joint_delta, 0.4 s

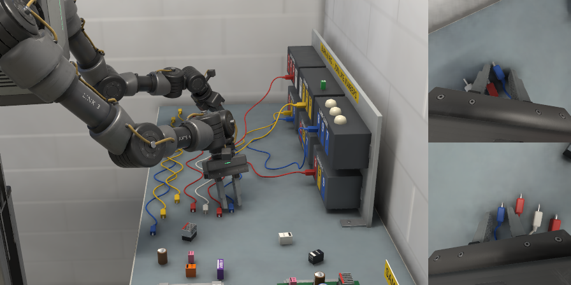R joints 35 -10 -45 56 -24 -99 141, 528 -41 21, 11 -40 -91, -97 -25 0, 30. L joints 17 19 19 64 0 -50 18, 582 610 19, 49 39 -78, 63 -78 0, 37. Torso joints 931. Base. Camera 332 -1410 813, 10 91 -41, 99 -12 -2

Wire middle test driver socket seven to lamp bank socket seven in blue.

R500500500499500500500472 L500500500501500499500463 B500500500
